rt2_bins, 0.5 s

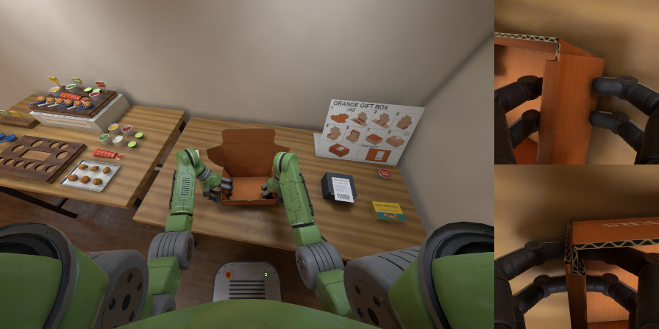R 435 -124 872, -4 6 -100, -1 100 6, 6, tips 19 -13 127, 18 9 126, -18 10 127, -18 -12 127. L 431 98 888, -20 -50 -84, -14 86 -49, 24, tips 19 21 127, 18 -19 128, -18 -22 128, -18 21 127. Base. Head 0 54. Camera 105 0 1595, 58 0 -81, 0 -100 0

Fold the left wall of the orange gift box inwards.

0 128 128 128 128 128 128 255 128 128 128 128 127 129 128 128 128 128 128 128 127 132 123 130 131 127 255 128 128 129 128 129 129 128 127 131 128 129 131 128 128 128 128 128
